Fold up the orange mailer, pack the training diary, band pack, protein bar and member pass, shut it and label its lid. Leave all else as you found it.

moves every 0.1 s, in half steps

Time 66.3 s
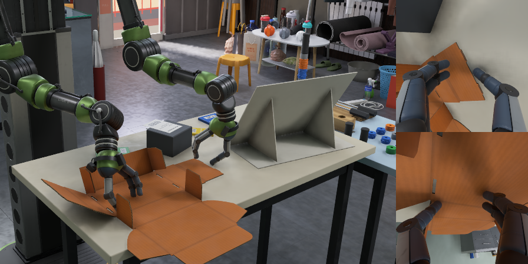C522 R458682570540591488538495592076t500453645i512546647m488546647e368614633 L512681639454589496588546506043t500529645i512469646m488470646e456612694

Lt500504501
hold
L492504497t500505501
L488504492
Ri500504501 L482504489t500505501
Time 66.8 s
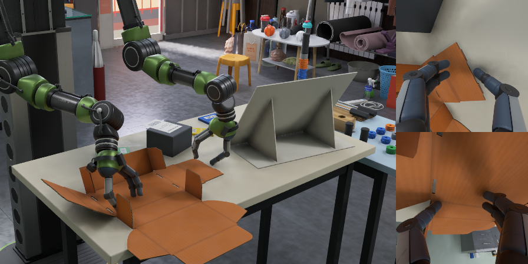C522 R458682570540591488538495592076t500453645i512546646m488546647e368615633 L512680639454589496589546506043t500530645i512469646m488470646e456612694

L478504486t500505501
L480504485
Rt500498501i500505502 L483504488t500505501
hold
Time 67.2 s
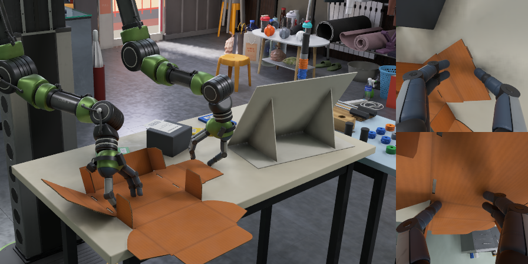C522 R458682570540591488538495592076t500453645i512546646m488546647e368614633 L509680637454589496589546506045t500532645i512469646m488470646e455612694

hold
hold
L493502494t500502501
Rt500499500 L493498494
L493496494
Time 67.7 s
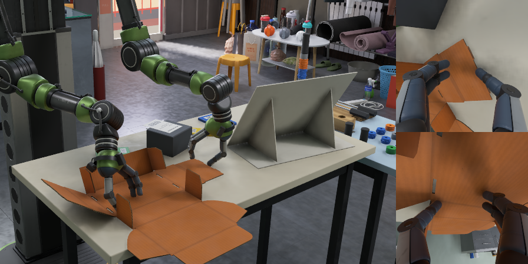C522 R458682570540591488538495592076t500453646i512545647m488546647e368615633 L509680637454589497589546507048t500534646i512469646m488470646e455612694

L495492494t500500501
Ri500506501 L495488494t500498501
Rt500499500 L495482494t500496500
L495478494
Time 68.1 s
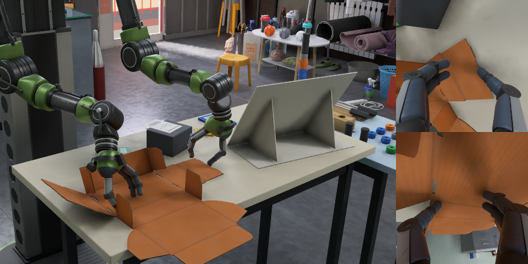C522 R458682570540591488538495592076t500453646i512546647m488546647e367615633 L508678636454589497588546507051t500537647i512469646m488470646e455613694

Ri500506500 L495476494t500493499
L491474491t500492499
L489470490t500491498
Rt500498500 L485466487t500490498
